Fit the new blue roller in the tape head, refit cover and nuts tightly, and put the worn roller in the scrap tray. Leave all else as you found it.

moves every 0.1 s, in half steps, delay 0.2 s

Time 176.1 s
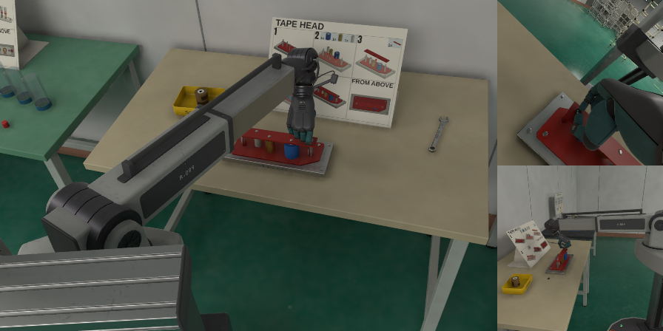C545 R521740516505600505479506402000t518537604i519557603m507533571r492529565l483531557e505686521

hold
R501500501500500500500
hold
hold
hold
R500500500
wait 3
R501502501t501508495i502493496
R501504501500498500500t500503498i500497499r500500499l500500501
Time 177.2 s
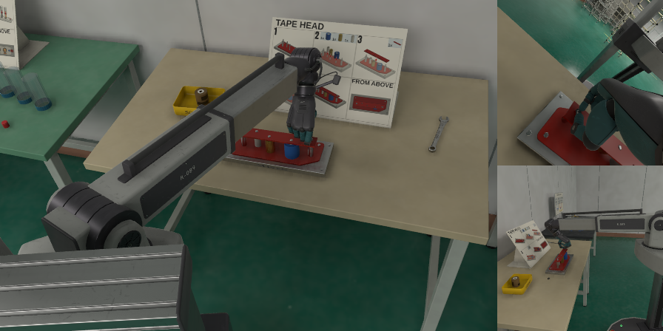C545 R521739516505600505477506403000t518537604i519557603m507533570r492529564l483531556e507686521

R501504501500494500500t500499500i499500500r500500501l500500501
R501502501500490500500i499501500r500500501l501500500
R500500500497478500500t500498500r500500499l501500500
R500496500496462501500i500502501r500500499
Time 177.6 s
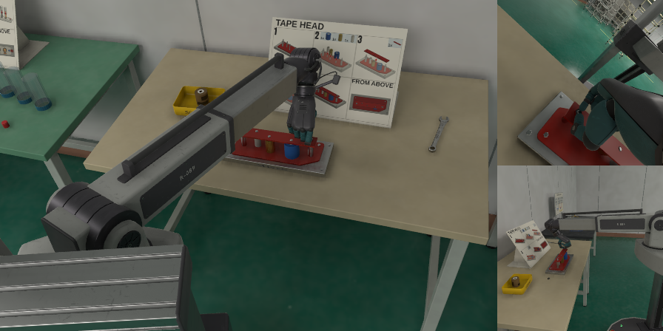C545 R522740516505600505480506402000t517536604i519557603m507533570r492529564l482531557e507686521

R500492500493432501500t500496500i499504501
R500492500491404503500t500495500i499506501m500500505r500500503l500500505
R499496499491390503500t500496500m500501506r499501509
R500498497496388501500m500502511l500501510
